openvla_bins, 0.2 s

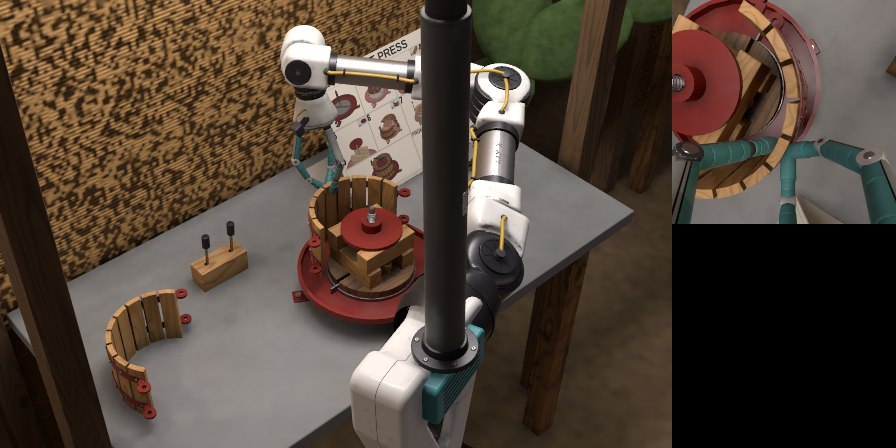R -16 -74 1951, 15 84 52, -62 -33 71, 5, tips 0 -12 199, 4 7 197, -4 7 197. Base. Camera 1422, -1 -75 -66

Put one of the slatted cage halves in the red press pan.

129 134 134 128 129 129 42 128 128 128 128 128 128 128 128 128 128 128 128
